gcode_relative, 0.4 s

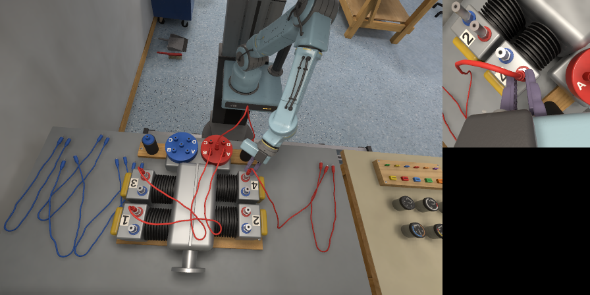R 626 -9 208, 53 -35 -77, -57 -82 -1, 12. Base. Camera 901 -174 883, -47 7 -88, -4 99 10

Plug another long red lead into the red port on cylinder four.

G91 G1 X0.3 Y0.1 Z-13.1 A0.0 B0.0 C0.0 S0.0
